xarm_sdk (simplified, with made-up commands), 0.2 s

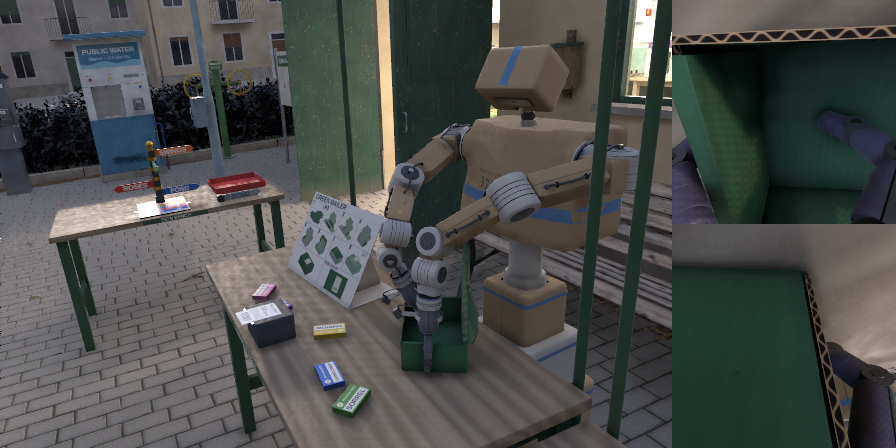R 348 -20 41, -40 24 -88, -60 -80 5, 6, tips 0 -9 126, 0 14 131. L 481 137 51, 8 3 -100, -61 -79 -8, 57, tips 0 36 136, 0 -38 139. Base. Camera 1137 1008 800, -42 -85 -33, -88 47 -8
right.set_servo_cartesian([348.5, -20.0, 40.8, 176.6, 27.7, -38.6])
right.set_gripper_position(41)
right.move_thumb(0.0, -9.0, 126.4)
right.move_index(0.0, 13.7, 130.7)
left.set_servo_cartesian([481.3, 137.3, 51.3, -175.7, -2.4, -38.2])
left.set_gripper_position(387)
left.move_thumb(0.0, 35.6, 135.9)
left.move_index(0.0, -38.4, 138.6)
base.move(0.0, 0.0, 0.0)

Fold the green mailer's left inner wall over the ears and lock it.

right.set_servo_cartesian([346.9, -20.5, 32.4, 177.0, 29.0, -38.7])
right.set_gripper_position(0)
right.move_thumb(0.0, -9.6, 127.3)
right.move_index(0.0, 0.8, 125.0)
left.set_servo_cartesian([480.6, 138.3, 46.8, -175.0, -2.2, -38.3])
left.set_gripper_position(411)
left.move_thumb(0.0, 39.1, 138.2)
left.move_index(0.0, -37.6, 138.5)
base.move(0.0, 0.1, 0.0)
